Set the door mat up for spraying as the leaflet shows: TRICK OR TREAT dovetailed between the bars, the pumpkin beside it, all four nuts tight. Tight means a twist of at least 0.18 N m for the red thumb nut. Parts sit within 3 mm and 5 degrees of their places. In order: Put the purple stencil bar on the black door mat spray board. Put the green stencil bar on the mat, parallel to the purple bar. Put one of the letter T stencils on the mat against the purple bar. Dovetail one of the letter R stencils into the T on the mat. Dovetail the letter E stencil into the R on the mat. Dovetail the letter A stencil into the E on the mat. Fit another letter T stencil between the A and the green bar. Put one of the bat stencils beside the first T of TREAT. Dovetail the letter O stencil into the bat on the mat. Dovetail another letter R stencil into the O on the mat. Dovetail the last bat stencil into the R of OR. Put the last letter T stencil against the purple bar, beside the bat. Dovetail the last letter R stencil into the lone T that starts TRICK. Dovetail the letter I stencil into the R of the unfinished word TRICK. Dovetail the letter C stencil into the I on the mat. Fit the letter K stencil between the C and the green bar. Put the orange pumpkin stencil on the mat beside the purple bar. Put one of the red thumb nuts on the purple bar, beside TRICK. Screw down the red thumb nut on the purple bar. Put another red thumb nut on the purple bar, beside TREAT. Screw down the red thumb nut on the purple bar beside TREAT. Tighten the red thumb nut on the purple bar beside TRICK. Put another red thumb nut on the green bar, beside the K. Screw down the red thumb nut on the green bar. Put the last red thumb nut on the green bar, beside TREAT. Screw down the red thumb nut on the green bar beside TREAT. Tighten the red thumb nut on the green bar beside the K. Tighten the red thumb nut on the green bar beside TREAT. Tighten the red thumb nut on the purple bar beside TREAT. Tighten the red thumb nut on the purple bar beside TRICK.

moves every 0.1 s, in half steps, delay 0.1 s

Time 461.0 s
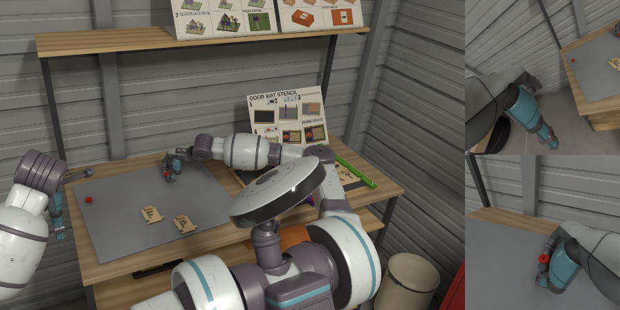C532 R441749604457588482455497589009t524537633i527576635m508556579e589700563 L389677447500600500566500425119t521514652i530370654m506370654e379700347

R501504502484500531500
R503504501489500523500
R500502500492500514500
hold
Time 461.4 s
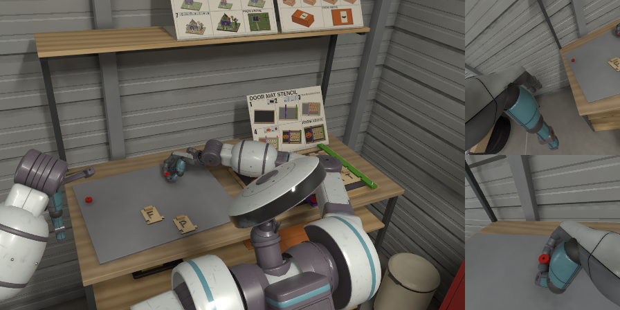C532 R441749604440575473455497589009t524537633i527576635m508556579e596709562 L389677447500600500566500425119t521514652i530370654m506370654e379700347

R500502500499500503500
hold
hold
R500500500
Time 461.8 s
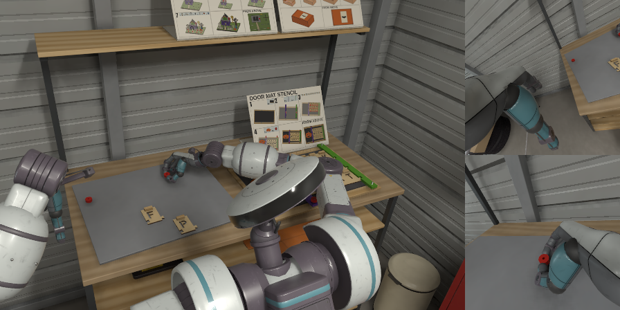C532 R441749603438573471455497589009t524537633i527576635m508556579e597710562 L389677447500600500566500425119t521514652i530370654m506370654e379700347

R500504500
R500506500
R500508500
R500508500
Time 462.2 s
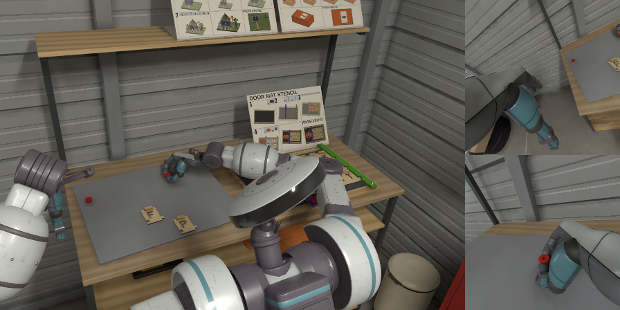C532 R441750603438573471455497589009t524537633i527576635m508556579e597711562 L389677447500600500566500425119t521514652i530370654m506370654e379700347

R500508500
R500508500
R500508500
R500500500
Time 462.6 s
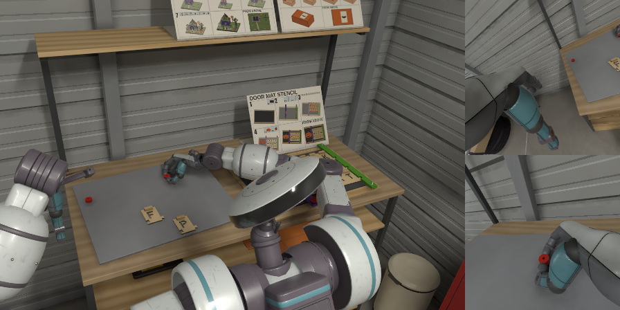C532 R441752603438573471455497589009t524537633i527576635m508556579e597711561 L389677447500600500566500425119t521514652i530370654m506370654e379700347

hold
hold
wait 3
Rt501505498
Rt500502499i500498499
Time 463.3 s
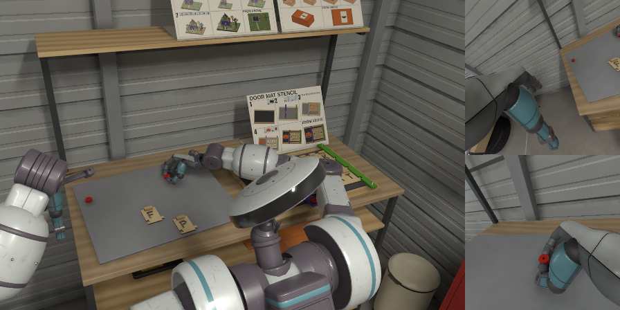C532 R441751603438573471455497589009t524537633i527576635m508556579e597712561 L389677447500600500566500425119t521514652i530370654m506370654e379700347

Rt500499500i500499500
Ri500501500
Rt500499500
Rt500499500i500501500
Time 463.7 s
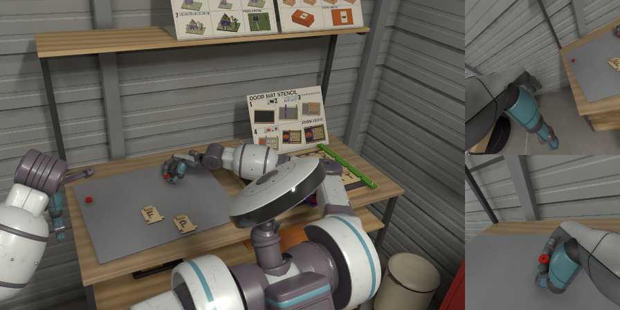C532 R441751603438573471455497589011t524536633i526578635m508556579e597712561 L389677447500600500566500425119t521514652i530370654m506370654e379700347

Rt500498500i500502500
Rt500494502i499506500m500500501
Rt500491501i499510500m500499507
Rt500490501i499507500m500498509
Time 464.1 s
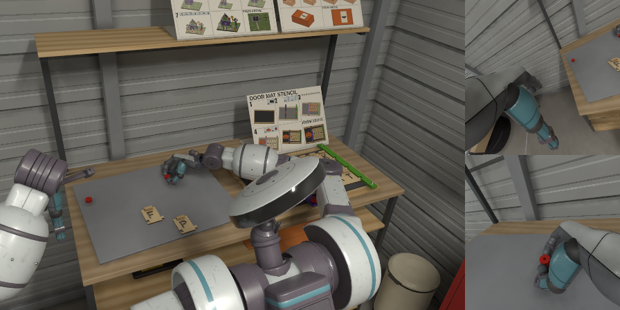C532 R441751603438573471455497589016t524532634i526582635m508556580e597712561 L389677447500600500566500425119t521514652i530370654m506370654e379700347

Rm500499509
Rt500496499m500500507
Rt500499499
Rt499500499m500500503
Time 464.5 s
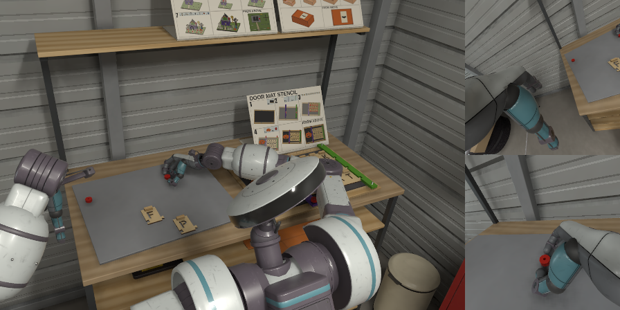C532 R441751603438573471455497589026t525524633i525587635m508554591e597711561 L389677447500600500566500425119t521514652i530370654m506370654e379700347

Rt499502499
Rt499502500m500500501
Rt500503500
hold
Rt500502500
R500498500
R500494500
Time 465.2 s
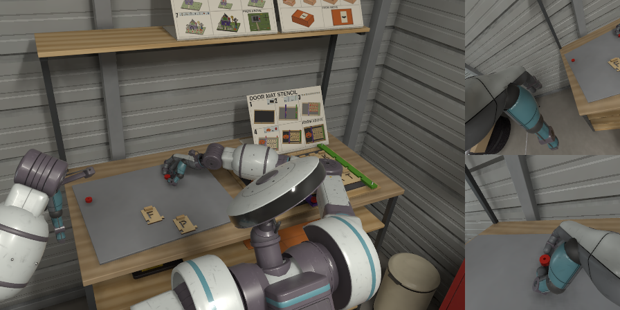C532 R441751603438573471455497589023t524527633i525587635m508554593e597712561 L389677447500600500566500425119t521514652i530370654m506370654e379700347

R500482500
R500468500t500501500
R500466500504500491500
R499476498510500478500
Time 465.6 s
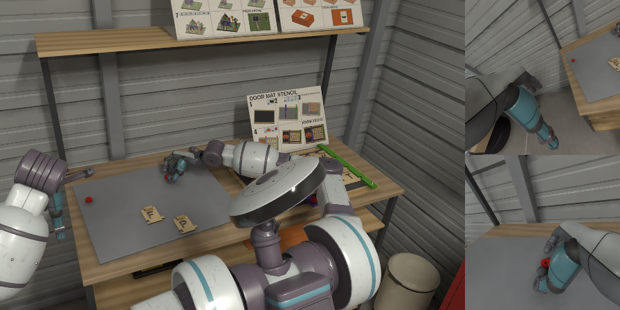C532 R441747604438573472456497590022t524528633i525587635m508554593e597710562 L389677447500600500566500425119t521514652i530370654m506370654e379700347

R496482498513498471500
R496484498515498470500e464444506
R499486498515500467500
R499486498517500466500
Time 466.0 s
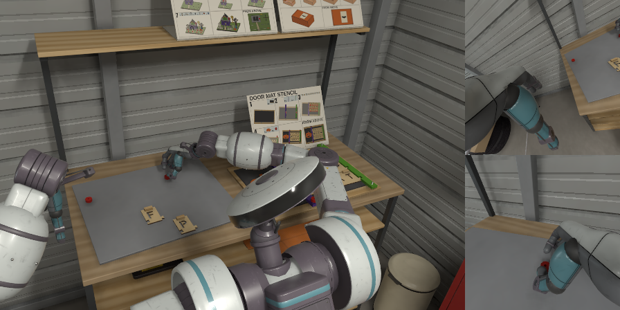C532 R441744603455587479454498589021t524529633i525587635m508554593e591701563 L389677447500600500566500425119t521514652i530370654m506370654e379700347

R497486499517500466500
R496486498515500467500
R496486498515498467500
R496486498515498467500e449450494
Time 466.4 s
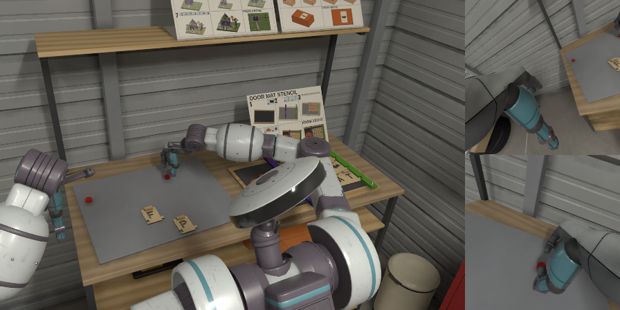C532 R442741603477597489454499589021t524529633i525587635m508554593e582691563 L389677447500600500566500425119t521514652i530370654m506370654e379700347

R496488498515500470500e448450492
R498488497514500473500
R499492498509500480500
R500498500504500491500
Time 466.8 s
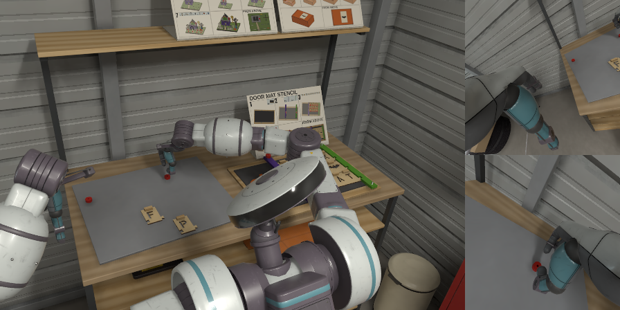C532 R442739603497600499453500588021t524529633i525587635m508554593e571681561 L389677447500600500566500425119t521514652i530370654m506370654e379700347

hold
hold
hold
Rt500499502i499502503m500500501
Rt500492511i499512513m499502516
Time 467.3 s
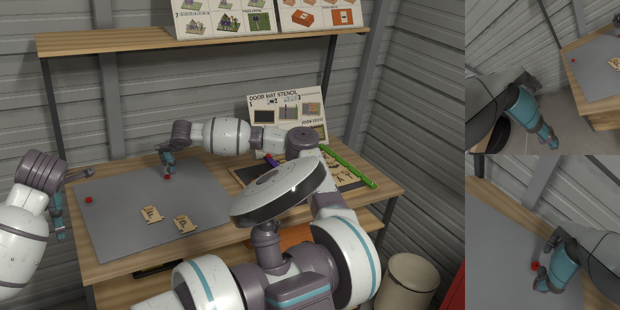C532 R443739604500600500453500588021t524529633i525587635m508554593e569680561 L389677447500600500566500425119t521514652i530370654m506370654e379700347

Rt501478519i501527519m498518542
R500500500t501466517i502536514m497554556
Rt500468508i506528504m498564542
Rt497479500i505514499m499552518
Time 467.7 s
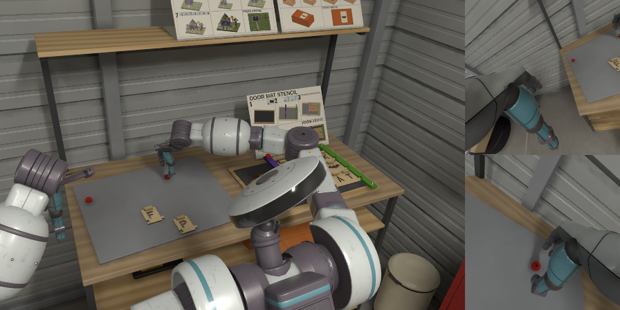C532 R442739604500600500453500588065t525508652i525616655m506572636e569680561 L389677447500600500566500425119t521514652i530370654m506370654e379700347

Rt496491499m500529503
Rt497496499m500514500
hold
hold
